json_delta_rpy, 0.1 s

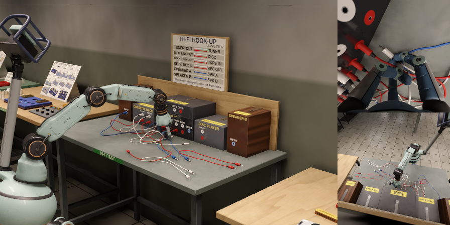R 670 -201 12, 28 2 -96, -96 -9 -28, 14, tips 0 28 100, 11 2 143, -5 -1 141. Base. Camera -935 -1950 745, 66 71 -24, 73 -68 0

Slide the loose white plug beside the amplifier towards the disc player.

{"arm": {"thumb": {"thumb_x": 0.0, "thumb_y": 0.1, "thumb_z": 0.9}, "middle": {"middle_x": 1.0, "middle_y": -0.4, "middle_z": -0.5}}}
